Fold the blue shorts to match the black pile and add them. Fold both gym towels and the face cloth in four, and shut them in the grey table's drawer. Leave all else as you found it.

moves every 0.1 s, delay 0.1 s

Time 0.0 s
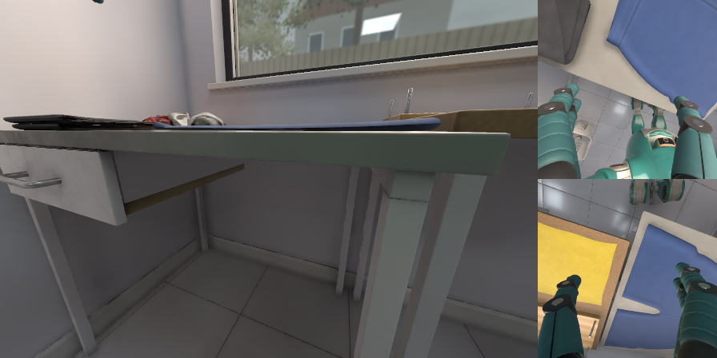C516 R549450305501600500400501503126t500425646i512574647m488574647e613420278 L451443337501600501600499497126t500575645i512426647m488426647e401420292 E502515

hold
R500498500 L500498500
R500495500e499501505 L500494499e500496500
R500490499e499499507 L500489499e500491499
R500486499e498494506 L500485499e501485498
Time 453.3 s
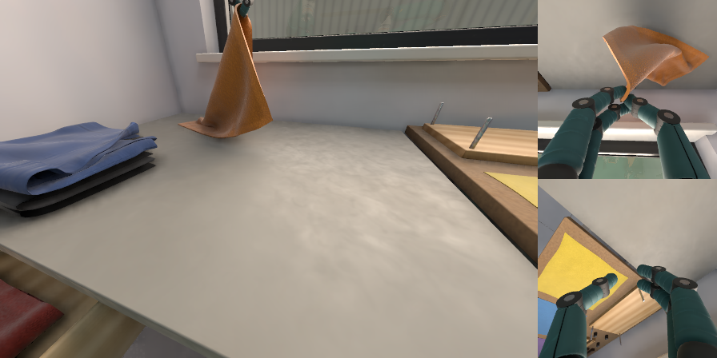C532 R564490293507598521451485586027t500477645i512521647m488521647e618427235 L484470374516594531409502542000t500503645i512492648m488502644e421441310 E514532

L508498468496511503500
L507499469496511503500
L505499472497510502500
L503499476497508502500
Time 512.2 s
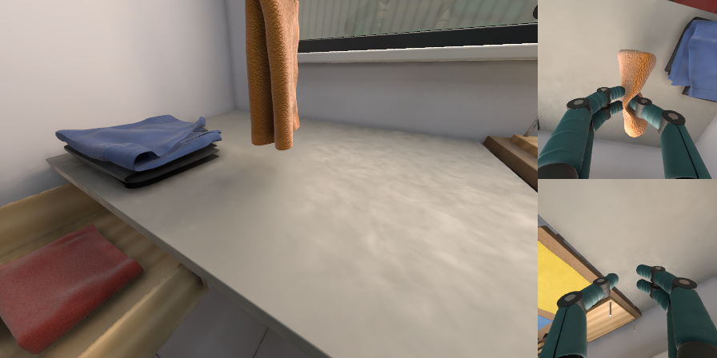C532 R565492298506598521448485584024t500479645i512520646m488520646e625447248 L504475333501600500406501534003t500508645i512489646m488488646e435434308 E514532

B488500580
L500500500500499500500 B488500581
B488500580
B489500578
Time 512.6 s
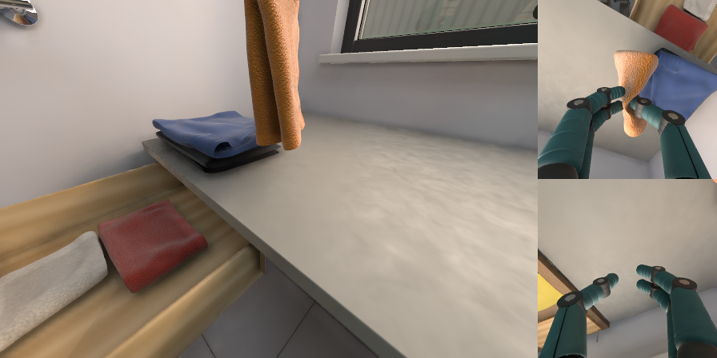C531 R565491299507598521448485584024t500479645i512520646m488520646e625447249 L503475334501600500406501534003t500508645i512489646m488488646e434434310 E514532

B489500574
B489500570
B490500564
B492500556
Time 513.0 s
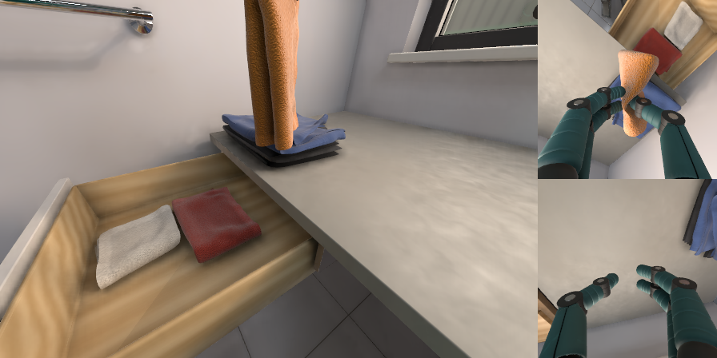C532 R565496298507598521449485585024t500479645i512520646m488520646e625451247 L504479334501600500406501535002t500508645i512489646m488488646e434438310 E514532

B493500547
B495501537
B496501528
L500499500 B498500517
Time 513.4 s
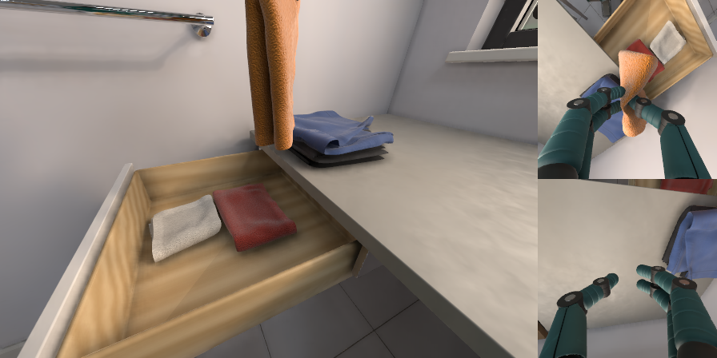C532 R565492297507598521449485585024t500479645i512520646m488520646e625447247 L505476334501600500406501535002t500508645i512489646m488488646e435435310 E514532

hold
hold
hold
hold
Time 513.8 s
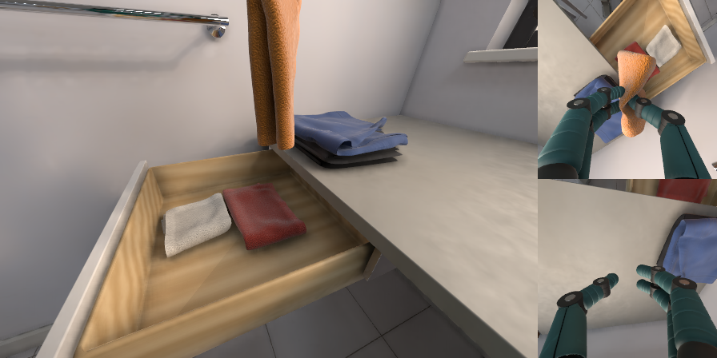C531 R570493296507598521450485586024t500479645i512520646m488520646e628448244 L510476333501600500407501537002t500508645i512489646m488488646e439436311 E514532

hold
hold
hold
hold
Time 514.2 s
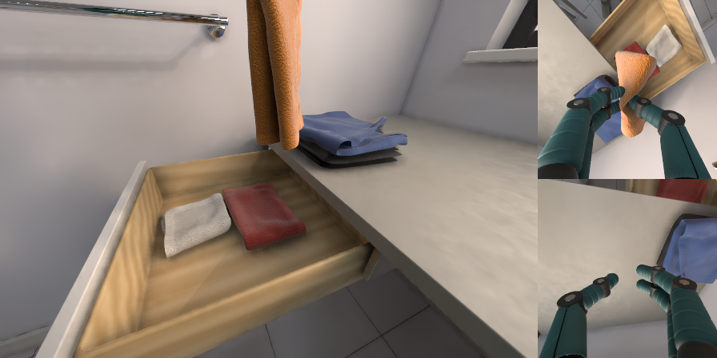C531 R570493296507598521450485586024t500479645i512520646m488520646e628448244 L509476333501600500407501537002t500508645i512489646m488488646e439436311 E514532

hold
hold
hold
hold
